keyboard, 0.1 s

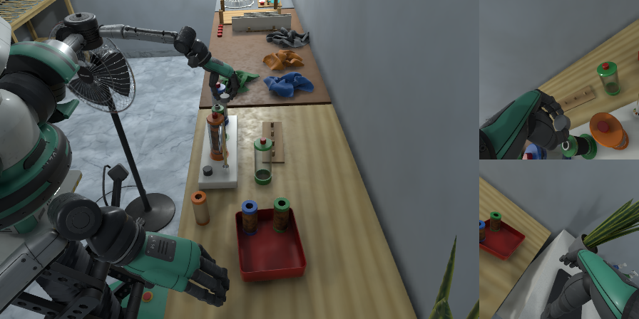R -111 502 270, 0 100 0, 100 0 0, 96, tips 15 -12 123, 21 106 124, 4 106 125, -13 107 122, -28 104 102. L -76 573 971, -1 100 0, -99 -1 -13, 27, tips 15 -25 124, 21 -68 125, 3 -67 126, -12 -62 122, -28 -64 109. Base. Camera 806, -3 66 75, 100 4 0

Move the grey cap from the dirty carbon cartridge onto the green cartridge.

L> a5 f7 w12 x14
